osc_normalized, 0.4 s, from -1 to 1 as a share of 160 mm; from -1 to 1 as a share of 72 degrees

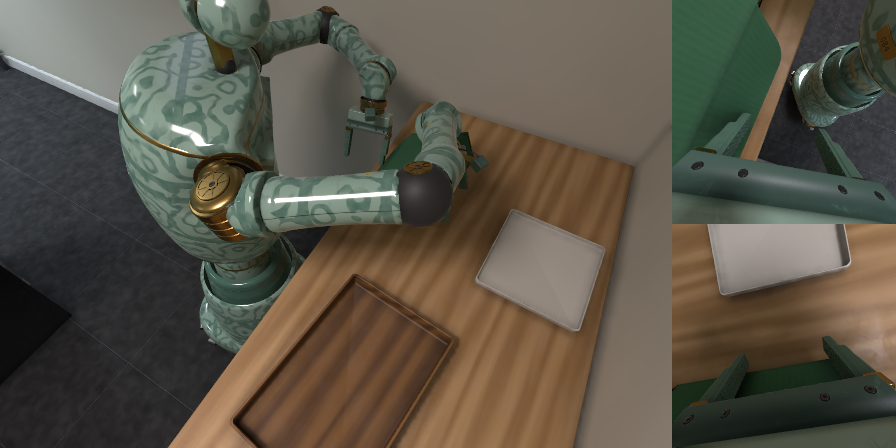R 565 -129 76, 28 -22 -93, -64 -77 -1, 103. L 389 84 47, -21 -37 -91, -86 51 -1, 90. Base. Camera 237 -678 794, 5 59 -81, 99 -13 -4

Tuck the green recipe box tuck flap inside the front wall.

[0.050, -0.043, -0.155, 0.000, 0.000, 0.000, -0.87, 0.035, -0.031, 0.013, 0.000, 0.000, 0.000, -0.64, 0.000, 0.000, 0.000]
